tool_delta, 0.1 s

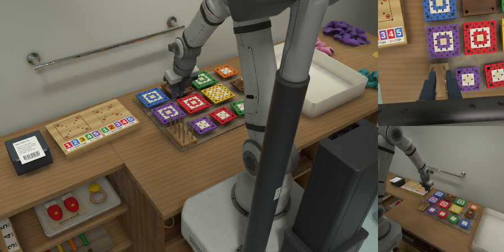R -23 814 1149, -15 96 24, 84 -1 55, 17. Base. Camera 994, 1 64 77, 100 -2 0

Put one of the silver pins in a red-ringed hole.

R502484530501502500500 B500500500
